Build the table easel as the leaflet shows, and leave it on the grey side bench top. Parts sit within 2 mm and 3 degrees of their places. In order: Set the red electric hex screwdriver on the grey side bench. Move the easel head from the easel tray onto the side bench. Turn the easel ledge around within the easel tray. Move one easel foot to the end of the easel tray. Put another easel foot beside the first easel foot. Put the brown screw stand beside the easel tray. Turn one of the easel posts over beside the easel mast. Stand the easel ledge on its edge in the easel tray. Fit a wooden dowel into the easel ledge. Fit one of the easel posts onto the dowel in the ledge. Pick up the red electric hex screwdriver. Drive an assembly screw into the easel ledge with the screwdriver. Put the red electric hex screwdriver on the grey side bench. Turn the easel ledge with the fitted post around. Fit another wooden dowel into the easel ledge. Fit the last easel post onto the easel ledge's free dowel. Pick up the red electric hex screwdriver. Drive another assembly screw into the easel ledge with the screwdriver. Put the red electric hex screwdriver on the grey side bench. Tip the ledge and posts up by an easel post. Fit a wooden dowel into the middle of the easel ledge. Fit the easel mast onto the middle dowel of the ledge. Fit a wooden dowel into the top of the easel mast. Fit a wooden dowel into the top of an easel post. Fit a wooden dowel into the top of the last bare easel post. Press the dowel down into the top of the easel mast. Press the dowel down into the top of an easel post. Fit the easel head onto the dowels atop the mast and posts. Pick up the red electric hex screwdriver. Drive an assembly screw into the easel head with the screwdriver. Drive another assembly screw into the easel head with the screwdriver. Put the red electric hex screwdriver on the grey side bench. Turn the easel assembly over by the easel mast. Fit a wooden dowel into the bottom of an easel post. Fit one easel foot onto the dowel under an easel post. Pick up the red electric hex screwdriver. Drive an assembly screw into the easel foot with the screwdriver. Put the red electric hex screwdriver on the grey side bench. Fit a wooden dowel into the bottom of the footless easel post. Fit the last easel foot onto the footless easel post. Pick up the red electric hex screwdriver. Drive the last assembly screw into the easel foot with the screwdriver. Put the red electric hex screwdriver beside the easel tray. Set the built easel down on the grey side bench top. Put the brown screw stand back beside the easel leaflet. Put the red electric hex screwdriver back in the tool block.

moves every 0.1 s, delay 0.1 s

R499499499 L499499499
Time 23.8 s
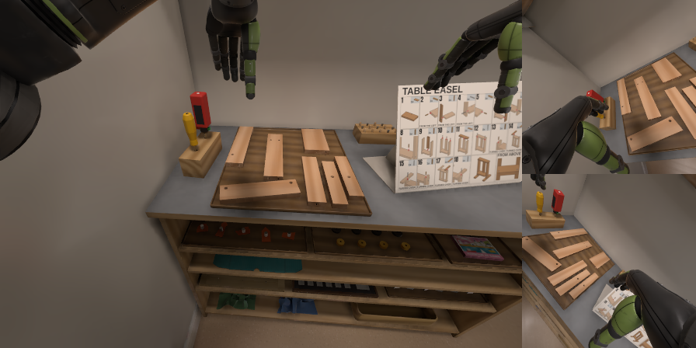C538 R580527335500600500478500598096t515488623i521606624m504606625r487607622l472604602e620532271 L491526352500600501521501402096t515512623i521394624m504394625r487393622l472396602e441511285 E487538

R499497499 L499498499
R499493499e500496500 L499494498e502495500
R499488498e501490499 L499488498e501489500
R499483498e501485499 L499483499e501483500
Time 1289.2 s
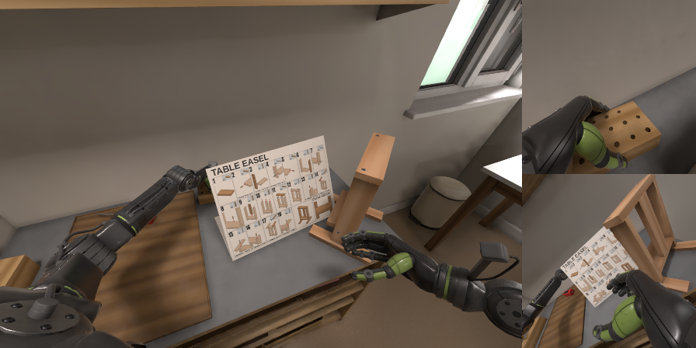C540 R546603304405529504510518598070t515505625i521589626m504590626r488590622l472591608e613604207 L455646404539590517522508403085t515503625i520401626m503404626r487405622l473399604e409603302 E522540

hold
L503497500t500454496r501508501l500502501
L508498502501500501500l500501500
L512499504502501501500
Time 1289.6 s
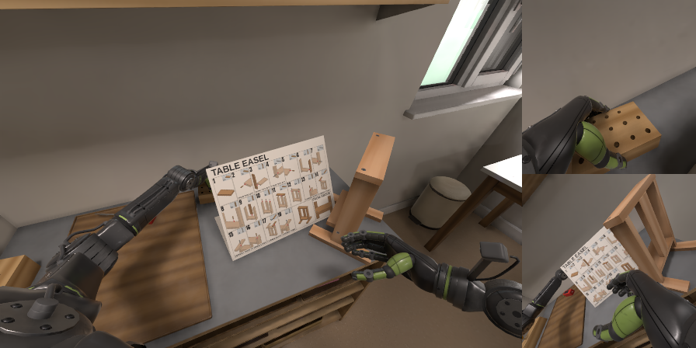C540 R546603304405529504510518598070t515505625i521589626m504590626r488590622l472591608e613604207 L456646405539590517522509403085t514503625i521401626m503404626r487404622l472399604e411603302 E522540

L513500505502501501500
L513499505502501501500r501507501l500506503
L511498504502501501500
L509499502
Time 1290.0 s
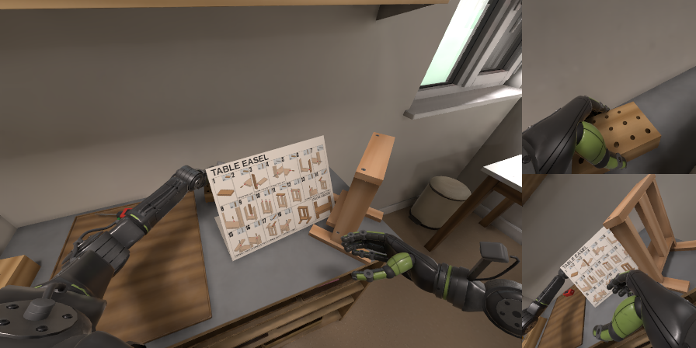C540 R546603304405529504510518598070t515505625i521589626m504590626r488590622l472591608e613604207 L462647407538591519520512403085t514503625i521401626m503404626r488404622l472401605e415605304 E522540

L506499501t501454496l500502501
L504498500501500500500
hold
L500497499
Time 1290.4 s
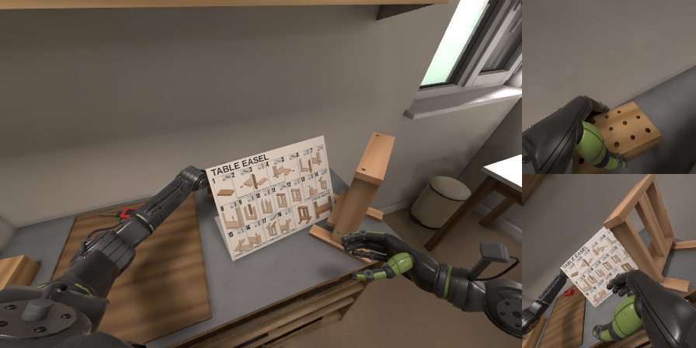C540 R546603304405529504510518598070t515505625i521589626m504590626r488590622l472591608e613604207 L463647408538590519520513403085t515503625i521401626m503404626r488404622l472401605e417605305 E522540

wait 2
L500498498
L500499498
L500501499500501500500
L500502499
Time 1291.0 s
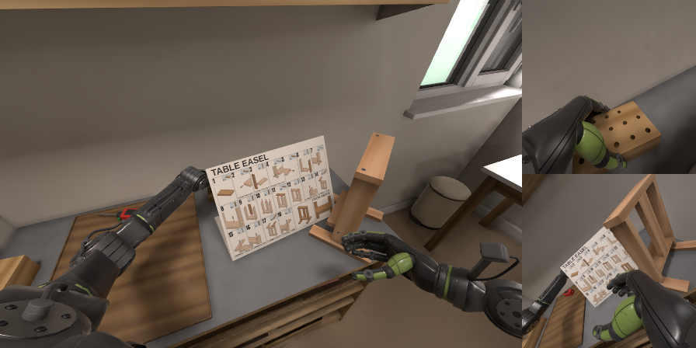C540 R546603304405529504510518598070t515505625i521589626m504590626r488590622l472591608e613604207 L463648408538590519519513403085t515503625i521401626m503404626r488405623l472401605e417605305 E522540

L500497499500500500500
hold
hold
hold
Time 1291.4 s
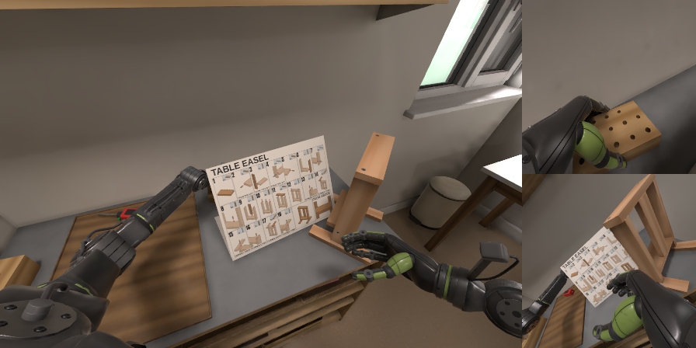C540 R546603304405529504510518598070t515505625i521589626m504590626r488590622l472591608e613604207 L463648408538590519519512403085t515503625i521401626m504404626r488404623l472401605e417605305 E522540

hold
hold
L500498498
hold
L500499498
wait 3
L500500499t500476501i500509502m501508500r500503500l500500501
Lt499500500i500499500m500501500r500501500
Lt500502500i500498499m500498500r500498500l500499499
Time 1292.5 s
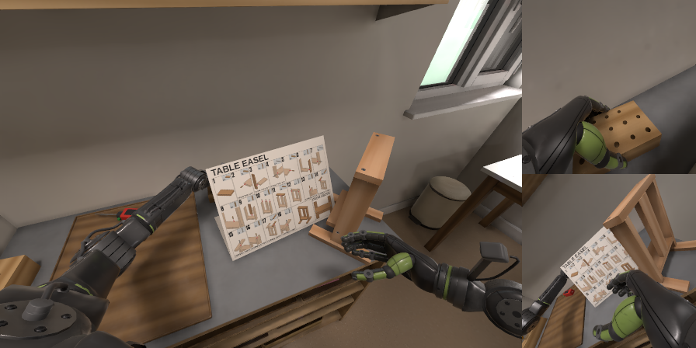C540 R546603304405529504510518598070t515505625i521589626m504590626r488590622l472591608e613605207 L463648409538590519519513403087t515504624i521400626m504404626r488404622l472400605e417605305 E522540

Lt500503500m500496500r500496500l500497498
Lt500506499i500498499m500490500r500491500l500495497
Lt500507498i500496499r500492500l500490494
Li500496499m500495499r500495499
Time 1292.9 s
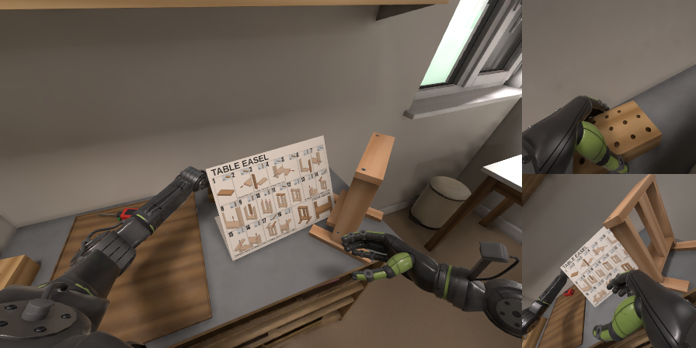C540 R546603304405529504510518598070t515505625i521589626m504590626r488590622l472591608e613605207 L463648408538590519519512403096t515511623i521397625m504394626r488396623l473396603e417605305 E522540

Lt500501499r500498499l499496498
Li500499500l499502502
Lt500499501i500499500r500499500
Ll500503502
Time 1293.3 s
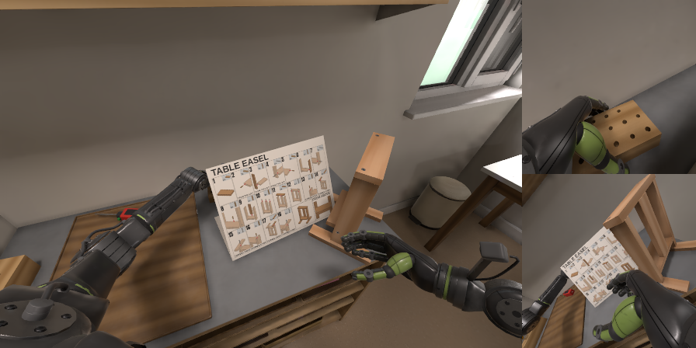C540 R546603304405529504510518598070t515505625i521589626m504590626r488590622l472591608e613605207 L463648408538590519519512403096t515512623i521394624m504393625r487394622l472395602e417605305 E522540

hold
L500499499
hold
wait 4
L497490498
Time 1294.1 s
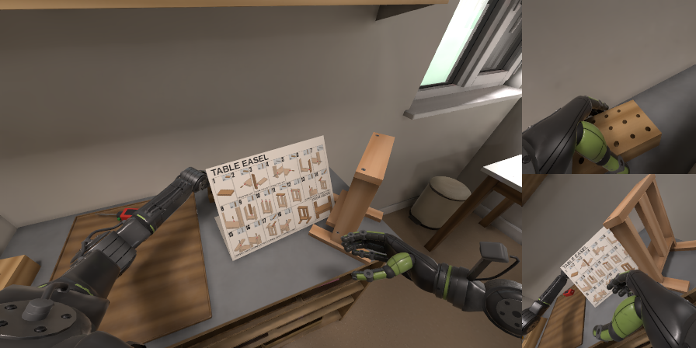C540 R546603304405529504510518598070t515505625i521589626m504590626r488590622l472591608e613604207 L463648408538590519519512403096t515512623i521394624m504393625r487393622l472396602e417605305 E522540

L494482498t500499500i500501500m500502500r500502500l500501501
L491479497
L489481495
L480486491
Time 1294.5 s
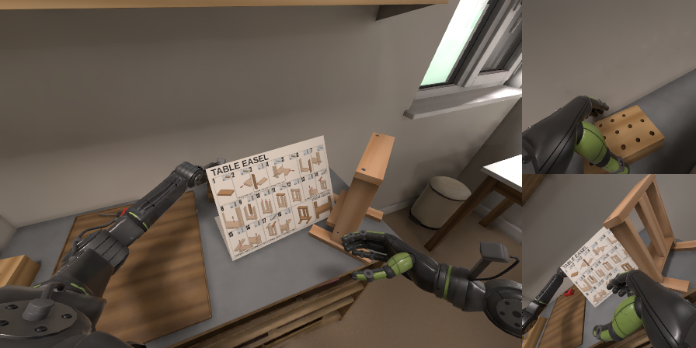C540 R546603304405529504510518598070t515505625i521589626m504590626r488590622l472591608e613604207 L459641407538590519519513403096t516511623i521396624m504395625r488395622l472397603e412603304 E522540

L472490486
L465492482
L461491480
L458491479
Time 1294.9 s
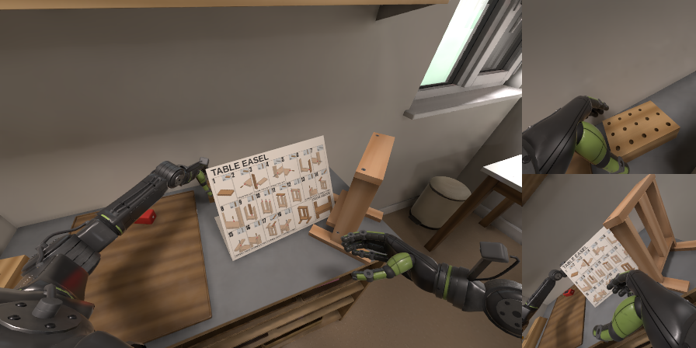C540 R546603304405529504510518598070t515505625i521589626m504590626r488590622l472591608e613604207 L445638400538590519519513403096t516511623i521395624m504395625r488395622l472397603e399598297 E522540

L457491477t499495501i500505501m500506500r500504500l500502501
L461491472499501498500t500486503i500509502m500504501r500505500l500504502e463465476
L468490467499503497500t500496501i500504501m500504500r500503500l500501501e463454475
L482490465498504495500r500501500l500501501e469441482
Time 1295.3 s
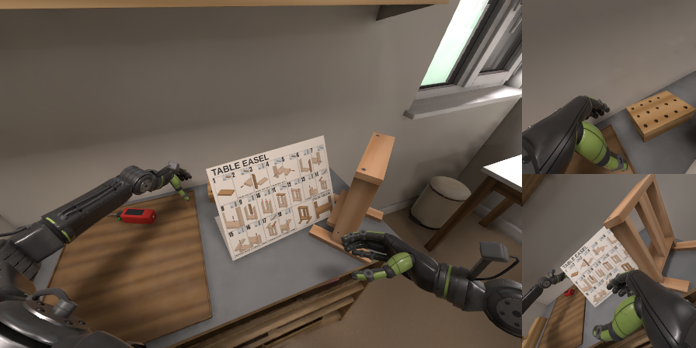C540 R546603304405529504510518598070t515505625i521589626m504590626r488590622l472591608e613605207 L428634389541590518518512402086t515502625i521402626m504400625r488400622l472400604e383583286 E522540

L494491465498505494500e479424496
L501492464497506494500e494410512
L504492460496507493500
L502491456495507491500
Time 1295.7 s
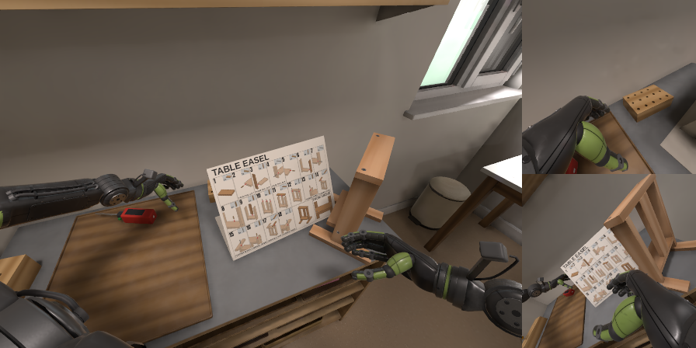C540 R546603305405529504510518598070t515505625i521589626m504590626r488590622l472591608e613605208 L428632373550586510510506401089t515505624i521401626m504401625r488400622l472401605e379549288 E522540

L501490452496506490500e507452497
L503491447495507490500t500498500i500501500m500503500r500502500l500502501e507462494
L509491448495509489500t500495500i500504500m500505500r500504500l500503502
L517493450494510489500r500504500
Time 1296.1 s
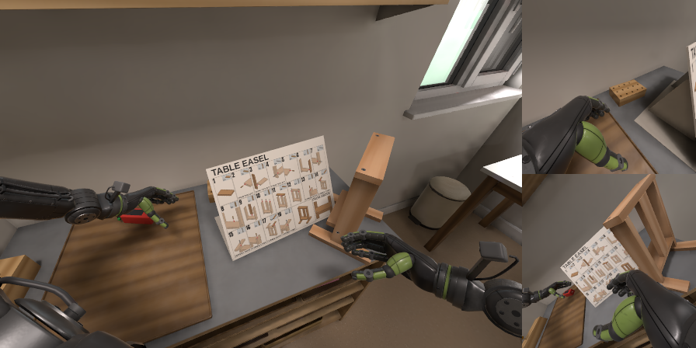C540 R546603305405529504510518598070t515505625i521589626m504590626r488590622l472591608e614605208 L429627352563578499500499400085t515503625i521403626m504404625r488402622l473403606e382531287 E522540

L526494454494510488500t500491501i500504500m500503500r500503500
L532495458495510488500t499500500i500500499m500500501r500501500l500498499
L535497460495510488500i500500499r500501500l499500500
L537497462494510488500t500503499i500499500l500501500
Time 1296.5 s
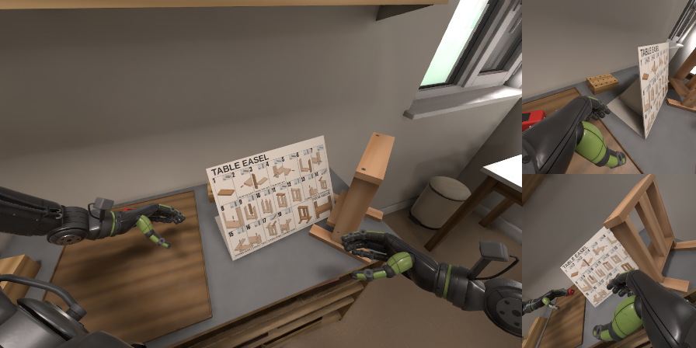C540 R546603305405529504510518598070t515505625i521589626m504590626r488590622l472591608e613605208 L442625333574565483485492401079t515500625i521406625m504405626r488404622l472403606e383528287 E522540

L538497464494510488500m500500499
L540496465495510488500l500501501
L542497470495509488500l500499500
L545497475495508489500
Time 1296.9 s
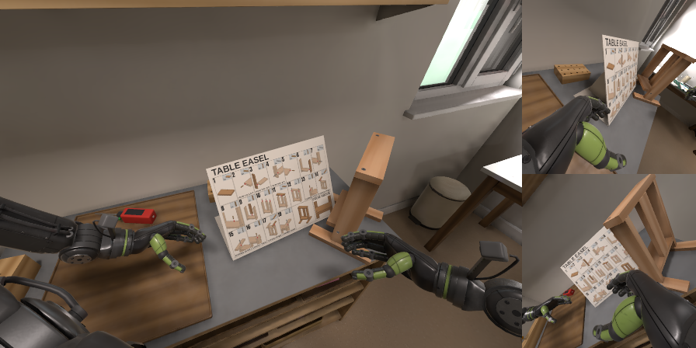C540 R546603305405529504510518598070t515505625i521589626m504590626r488590622l472591608e613605208 L459623317581549467469488406080t515500624i521405625m504405625r488405622l472404607e381536288 E522540

L547497482496508490500
L547497489496507491500
L541498494497506493500
L532498497498504495500
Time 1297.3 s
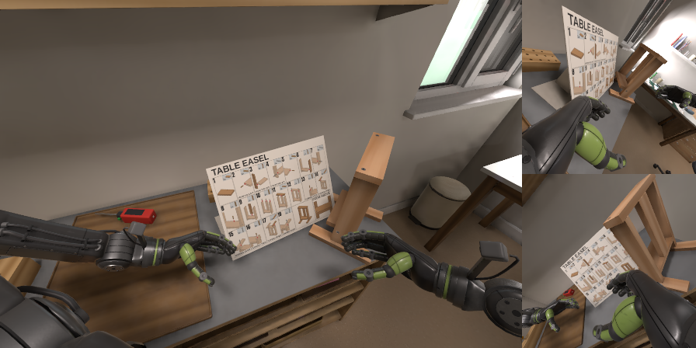C540 R546603305405529504510518598070t515505625i521589626m504590626r488590622l472591608e613605208 L479622311582535455456487411080t515501624i521405625m504405625r488405622l473404606e378555287 E522540

L527499500498502496500
L528499500498502496500
L533498499498503496500
L538498498498504495500
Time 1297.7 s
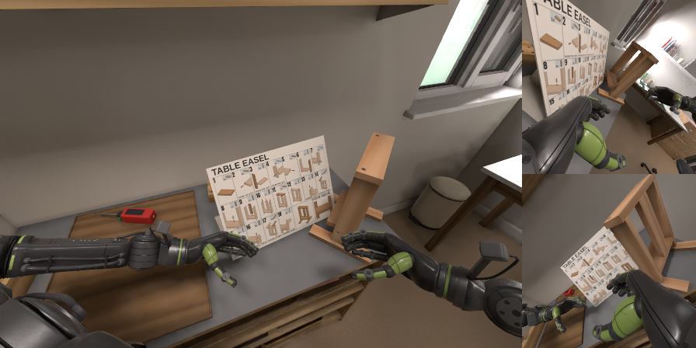C540 R546603305405529505510518598070t515505625i521589626m504590626r488590622l472591608e614605208 L492621310582528450452487413080t515501624i521405625m504405625r488405622l473404606e379574285 E522540

L540498497498505494500
L539498497498505494500
L533498497498504495500
L524498497499503497500
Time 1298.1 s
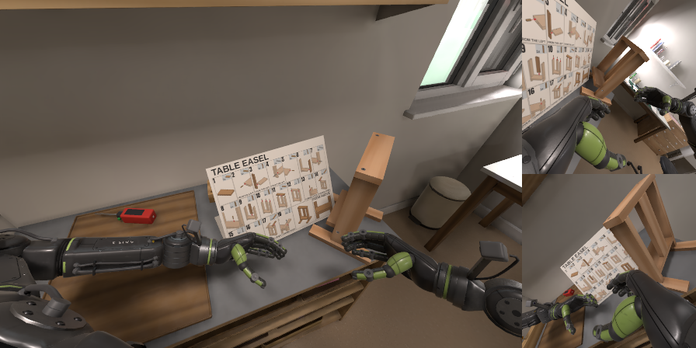C540 R546603305405529504510518598070t515505625i521589626m504590626r488590622l472591608e613605208 L508621309580519443444489418080t515501624i521405625m504405625r488405622l473404606e389587293 E522540

L516498498499502498500
L509499499
L504499498500500499500
hold
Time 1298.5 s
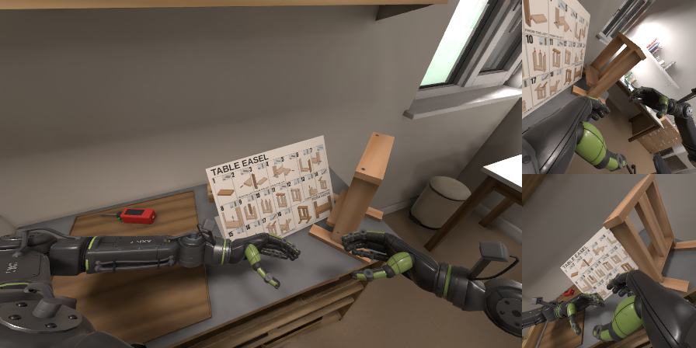C540 R546603305405529504510518598070t515505625i521589626m504590626r488590622l472591608e613605208 L513620308579516442443489419080t515501624i521405625m504405625r488405622l473404606e392590296 E522540

L500499499
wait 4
L499500499
hold
hold
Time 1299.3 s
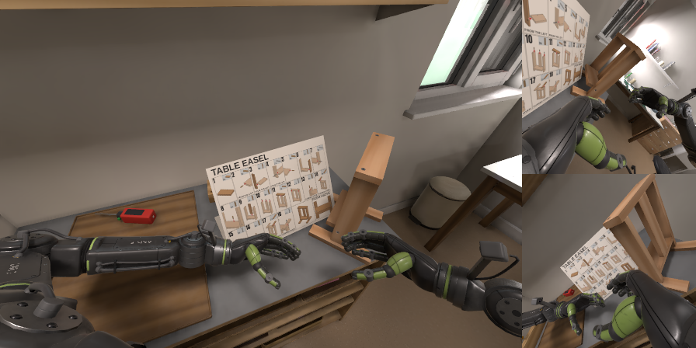C540 R546603305405529504510518598070t515505625i521589626m504590626r488590622l472591608e613605208 L513621308580516442443489419080t515501624i521405625m504405625r488405622l473404606e392591295 E522540

hold
B500500502
B499500509
B498500518
B498500527
B497500536
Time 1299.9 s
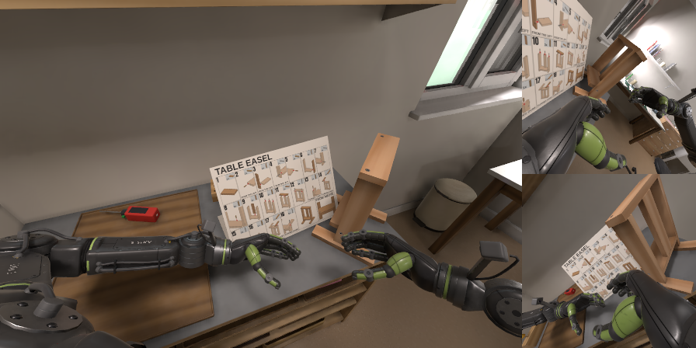C540 R546603305404529504510518598070t515505625i521589626m504590626r488590622l472591608e613604209 L513621308580516442443489419080t515501624i521405625m504405625r488405622l473404606e391590294 E522540

B496499543
B495499551
B495500558
B495500564
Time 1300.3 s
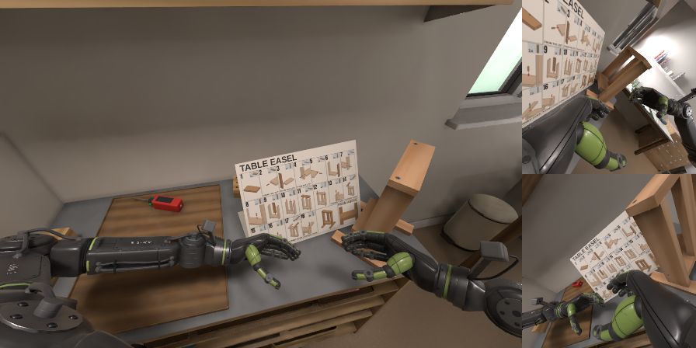C540 R546603305404529504510518598070t515505625i521589626m504590626r488590622l472591608e613605210 L513621308580516442443489419080t515501624i521405625m504405625r488405622l473404606e390590293 E522540

B494499568
B493499573
B493499577
B493499579
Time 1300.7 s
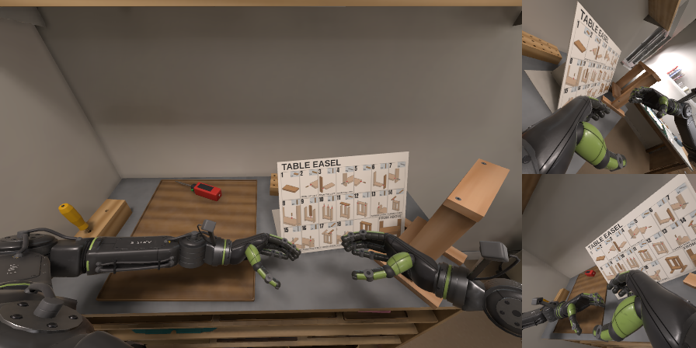C540 R546603305405529504510518598070t515505625i521589626m504590626r488590622l472591608e613605211 L513621308580516442443489419080t515501624i521405625m504405625r488405622l473404606e390590292 E522540

B493499580
B493499581
B493499580
B493499579
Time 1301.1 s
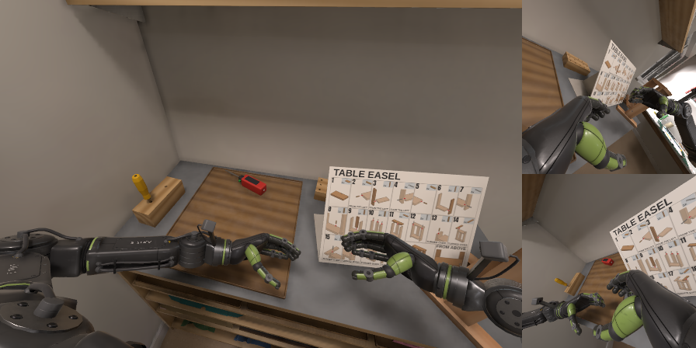C540 R546603305405529504510518598070t515505625i521589626m504590626r488590622l472591608e613605211 L513621308580516442443489419080t515501624i521405625m504405625r488405622l473404606e390590292 E522540

B493499576
B493500572
L500499499 B494500568
B495499562
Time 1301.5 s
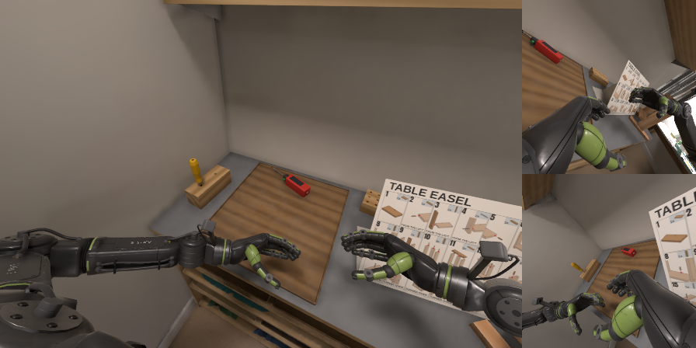C540 R546603305405529504510518598070t515505625i521589626m504590626r488590622l472591608e613605210 L513621308580516442443489419080t515501624i521405625m504405625r488405622l473404606e390590293 E522540

B495499556
B495500549
B496500542
B497499534
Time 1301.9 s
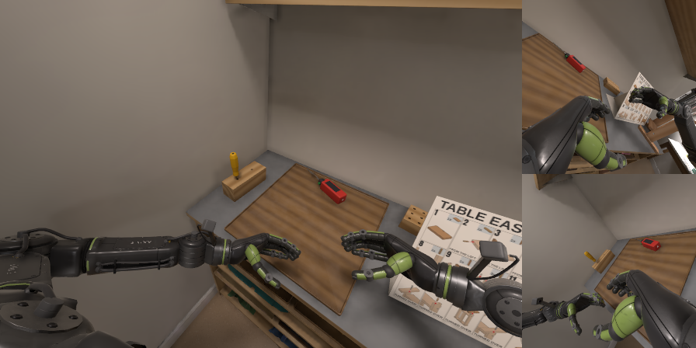C540 R546603305404529504510518598070t515505625i521589626m504590626r488590622l472591608e613605209 L513621308580516442443489419080t515501624i521405625m504405625r488405622l473404606e391590294 E522540

B498500525
B499500516
B500500507
B501500507
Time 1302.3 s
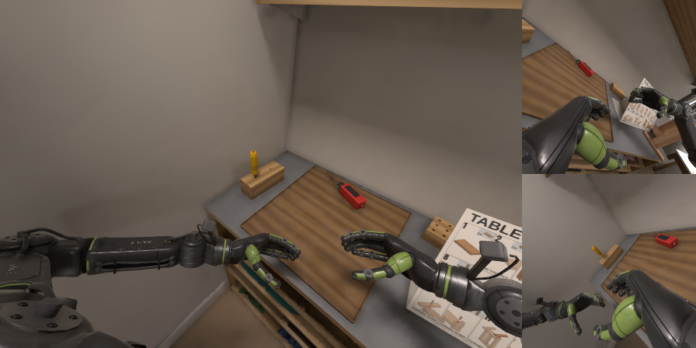C540 R546603305405529504510518598070t515505625i521589626m504590626r488590622l472591608e613605208 L513621308580516442443489419080t515501624i521405625m504405625r488405622l473404606e392590295 E522540

B504501517
B508502532
B512504545
B514505556
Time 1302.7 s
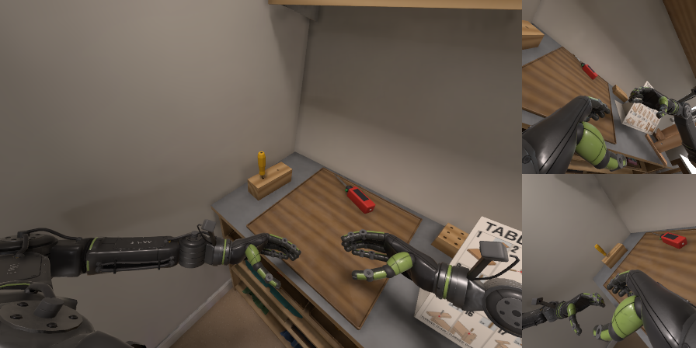C540 R546603305405529505510518598070t515505625i521589626m504590626r488590622l472591608e613605212 L513621309580516442443489419080t515501624i521405625m504405625r488405622l473404606e391591295 E522540

B516506564
B517506570
B518506572
B518506571
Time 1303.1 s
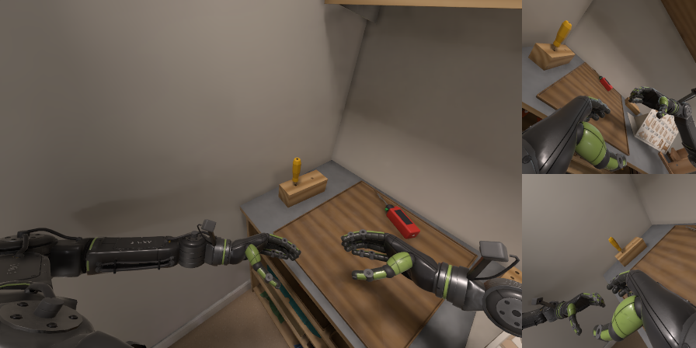C540 R546603305404529504510518598070t515505625i521589626m504590626r488590622l472591608e614605212 L513621308580516442443489419080t515501624i521405625m504405625r488405622l473404606e390590293 E522540

B517506567
B514505560
B512504550
B509503537
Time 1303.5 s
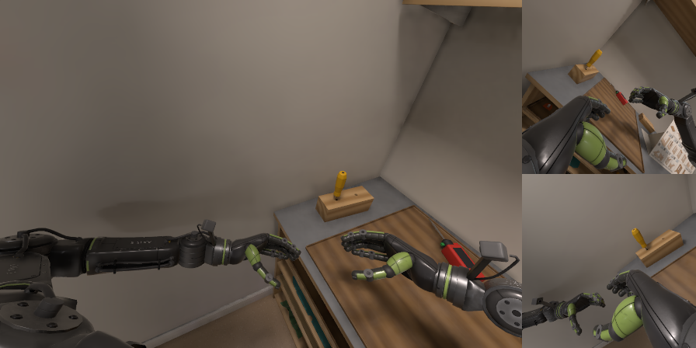C540 R546603304404529504510518598070t515505625i521589626m504590626r488590622l472591608e613604209 L513621308580516442443489419080t515501624i521405625m504405625r488405622l473404606e391590294 E522540

B506502524
B502501510
hold
hold
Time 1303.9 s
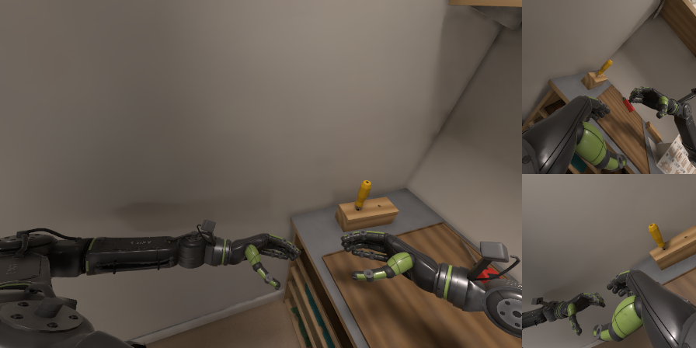C540 R546603304405529504510518598070t515505625i521589626m504590626r488590622l472591608e613604207 L513621308580516442443489419080t515501624i521405625m504405625r488405622l473404606e392590295 E522540

hold
hold
hold
hold
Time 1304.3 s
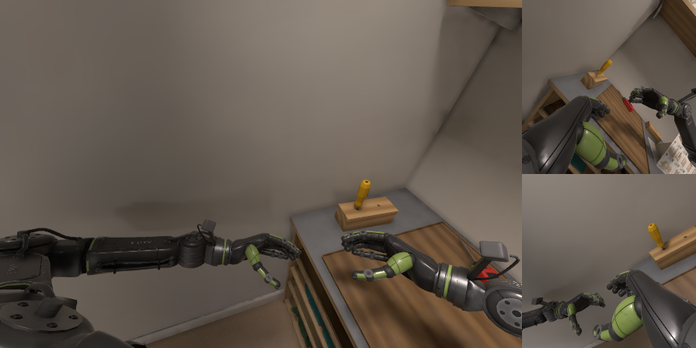C540 R546603305405529504510518598070t515505625i521589626m504590626r488590622l472591608e613605208 L513621308580516442443489419080t515501624i521405625m504405625r488405622l473404606e392590295 E522540

hold
hold
E493500
E471498
E438495
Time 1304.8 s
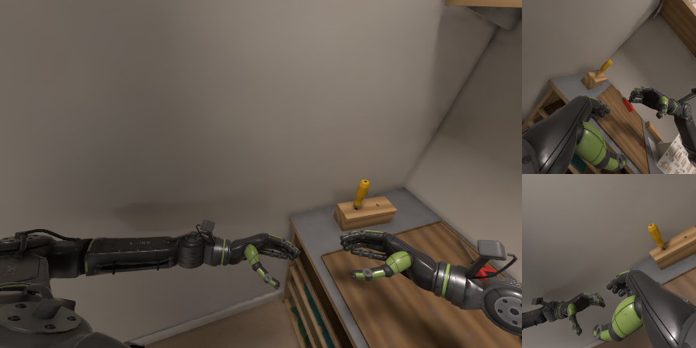C540 R543603306404529501507518598070t515505625i521589626m504590626r488590622l472591608e614605212 L510621309582516445446489417080t515501624i521405625m504405625r488405622l473404606e390591292 E520540

E405493
E380491
E367490
E369490
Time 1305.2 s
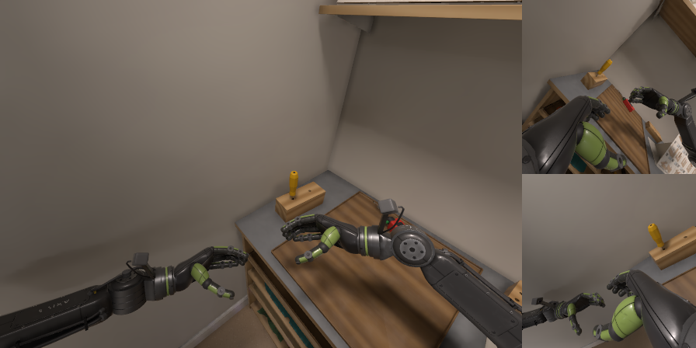C538 R503604318414529458462518591070t515505625i521589626m504590626r488590622l472591608e608605265 L473622305598516487489489401080t515501624i521405625m504405625r488405622l473404606e372591236 E493538

E386492
E416494
hold
hold
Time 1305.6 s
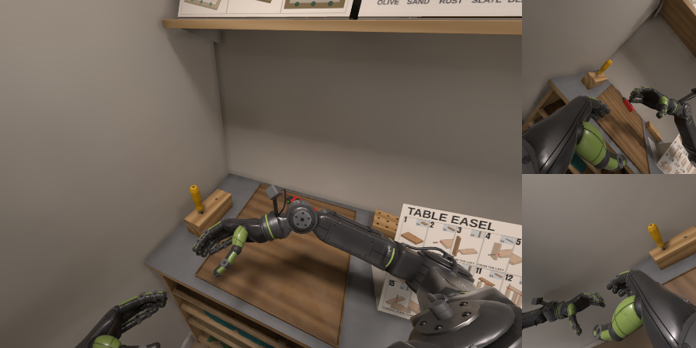C536 R466604312438529427429518568070t515505625i521589626m504590626r488590622l472591608e584606306 L443622288595516528529489405080t515501624i521405625m504405625r488405622l473404606e379592184 E469536

hold
hold
hold
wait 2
R507501507501505499500r500498500l500498501
